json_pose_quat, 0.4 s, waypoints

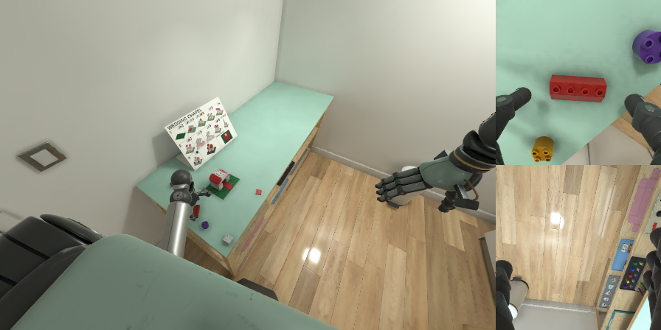R 491 -318 399, 0 0 -100, 0 100 0, 126, tips 0 -75 145, 23 74 147, 0 74 147, -23 74 147. L 391 395 49, -1 0 -100, -93 -36 1, 91, tips 0 55 145, 23 -103 129, 0 -53 146, -23 -102 129. Base. Head 20 49. Camera 127 26 800, 62 22 -75, 34 -94 0
{"right": {"position": [0.491, -0.318, 0.399], "rotation": [0.001, 0.000, -1.000, 0.000], "gripper": 0.126, "thumb": [0.000, -0.075, 0.145], "index": [0.023, 0.074, 0.147], "middle": [0.000, 0.074, 0.147], "ring": [-0.023, 0.074, 0.147]}, "left": {"position": [0.391, 0.395, 0.049], "rotation": [0.003, 0.825, -0.566, -0.005], "gripper": 0.091, "thumb": [0.000, 0.055, 0.145], "index": [0.023, -0.103, 0.129], "middle": [0.000, -0.053, 0.146], "ring": [-0.023, -0.102, 0.129]}, "base": [0.000, 0.000, 0.000], "head": [0.348, 0.853]}

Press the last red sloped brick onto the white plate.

{"left": {"position": [0.391, 0.397, 0.029], "rotation": [0.000, 0.822, -0.569, -0.003], "gripper": 0.074, "thumb": [0.000, 0.046, 0.145], "index": [0.023, -0.103, 0.128], "middle": [0.000, -0.043, 0.146]}}
